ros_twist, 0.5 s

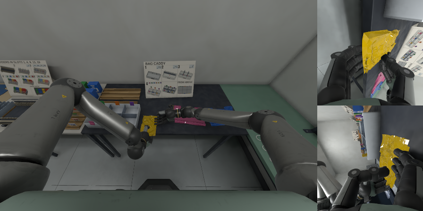R 555 29 832, 0 98 -21, 0 -21 -98, 18, tips 0 27 111, 23 63 147, 0 63 147, -23 63 147. L 458 70 770, 70 -14 -70, 71 0 71, 41, tips 0 39 145, 23 -22 147, 0 -20 147, -23 -19 147. Base. Head 0 49. Camera 133 -1 1431, 66 0 -75, 0 -100 0

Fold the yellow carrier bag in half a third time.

right_twist: {linear: {x: 0.000, y: 0.000, z: 0.000}, angular: {x: 0.00, y: 0.00, z: 0.00}}
right_gripper: {position: 0.020}
right_thumb: {thumb_x: 0.000, thumb_y: 0.000, thumb_z: 0.000}
right_index: {index_x: 0.000, index_y: 0.000, index_z: 0.000}
right_middle: {middle_x: 0.000, middle_y: 0.000, middle_z: 0.000}
right_ring: {ring_x: 0.000, ring_y: 0.000, ring_z: 0.000}
left_twist: {linear: {x: 0.000, y: 0.000, z: 0.001}, angular: {x: 0.00, y: 0.00, z: 0.00}}
left_gripper: {position: 0.019}
left_thumb: {thumb_x: 0.000, thumb_y: -0.024, thumb_z: 0.001}
left_index: {index_x: 0.000, index_y: 0.008, index_z: 0.000}
left_middle: {middle_x: 0.000, middle_y: 0.008, middle_z: 0.000}
left_ring: {ring_x: 0.000, ring_y: 0.004, ring_z: 0.000}
cmd_vel: {linear: {x: 0.000, y: 0.000}, angular: {z: 0.000}}
head: {pan: 0.00, tilt: 0.00}
